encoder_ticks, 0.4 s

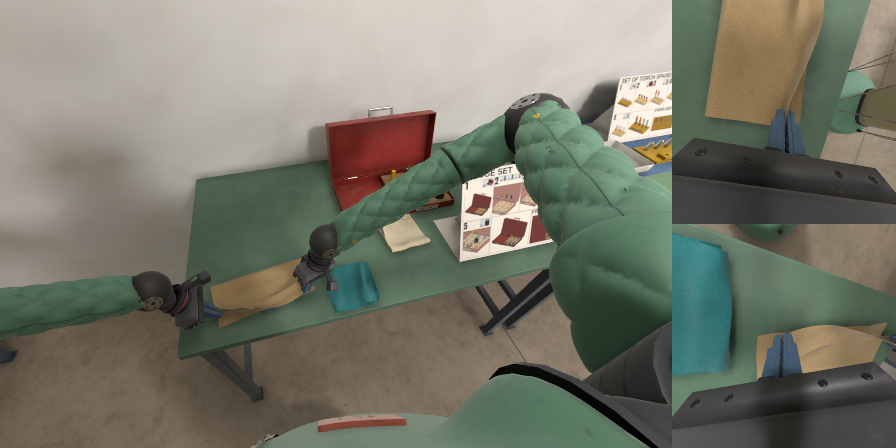R joints 83 35 -125 117 -114 40 63, 552 -33 37, -4 33 -94, -44 84 31, 2. L joints 76 60 -120 121 67 -36 -19, 537 224 36, 4 -42 -91, -99 -10 0, 2. Torso joints 889. Base. Head -14 49. Camera 140 -17 794, 63 -16 -76, -25 -97 0
2988,2441,627,3376,748,2502,2770,2,2914,2735,685,3425,2815,1643,1831,2,889,0,0,2048,1886,2602

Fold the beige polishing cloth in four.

3009,2442,626,3373,789,2496,2727,0,2927,2741,695,3432,2830,1631,1841,2,888,0,0,2048,1886,2601
